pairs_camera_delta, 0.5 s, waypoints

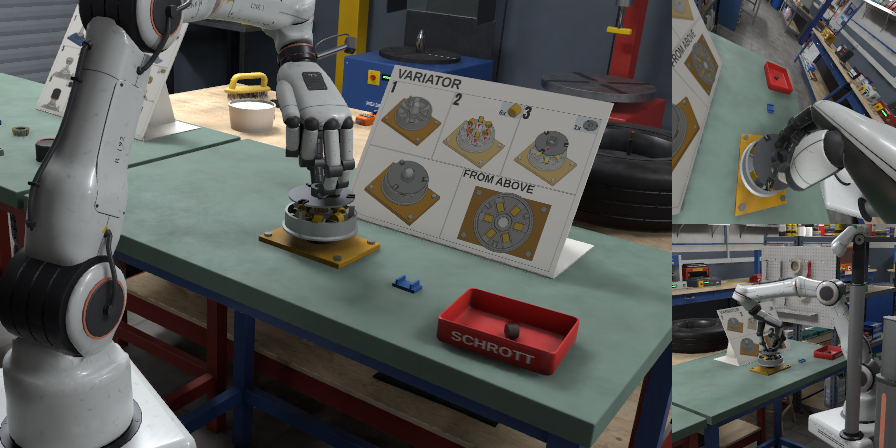R -21 -69 1316, -6 93 37, 41 36 -84, 25, tips 22 44 176, 34 89 178, 8 92 178, -14 61 80, -31 60 72. Base. Camera 1376, 6 -93 -36

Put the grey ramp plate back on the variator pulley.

position x=-1 y=+18 z=+7 grip=-15 thumb thumb_x=+3 thumb_y=+31 thumb_z=-11 index index_x=-2 index_y=-14 index_z=-5 middle middle_x=+0 middle_y=-16 middle_z=-6 ring ring_x=+0 ring_y=+0 ring_z=+0 little little_x=+1 little_y=+0 little_z=+0 | base forward=+0 left=+0 turn_left=+0.0
